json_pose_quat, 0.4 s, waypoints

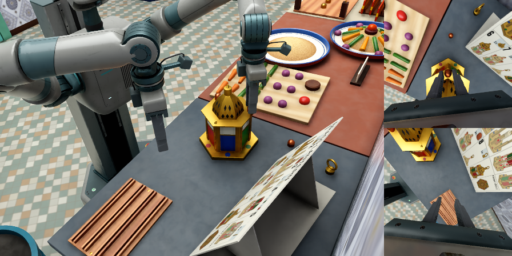R 604 -219 241, 0 0 -100, 82 -58 0, 42. L 651 114 152, 0 0 -100, 71 -71 0, 27. Base. Camera 1076 -572 794, -53 52 -67, 75 66 -8
{"right": {"position": [0.604, -0.219, 0.241], "rotation": [0.000, -0.888, -0.459, 0.001], "gripper": 0.042}, "left": {"position": [0.651, 0.114, 0.152], "rotation": [0.001, -0.924, -0.384, 0.001], "gripper": 0.027}, "base": [0.000, 0.000, 0.000]}

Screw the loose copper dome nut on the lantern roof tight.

{"right": {"position": [0.603, -0.219, 0.241], "rotation": [-0.001, -0.887, -0.461, 0.000]}, "left": {"rotation": [0.001, -0.862, -0.508, -0.002], "gripper": 0.015}}
